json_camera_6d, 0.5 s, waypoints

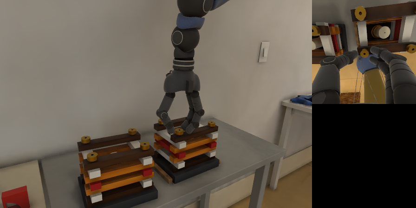R 72 70 679, -3 95 31, 92 -9 38, 33, tips 0 -28 177, 15 27 178, -15 27 178. Base. Camera 456, 2 -95 -31
{"arm": {"position": [0.072, 0.070, 0.679], "rotation": [-0.385, -0.293, 0.875, 0.922, -0.091, 0.375], "gripper": 0.033, "thumb": [0.000, -0.028, 0.177], "index": [0.015, 0.027, 0.178], "middle": [-0.015, 0.027, 0.178]}, "base": [0.000, 0.000, 0.000]}

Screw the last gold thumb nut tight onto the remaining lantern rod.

{"arm": {"position": [0.074, 0.071, 0.677], "rotation": [-0.981, -0.085, 0.176, 0.193, -0.297, 0.935], "gripper": 0.033, "thumb": [0.000, -0.029, 0.176], "index": [0.015, 0.027, 0.178], "middle": [-0.015, 0.027, 0.178]}, "base": [0.000, 0.000, 0.000]}
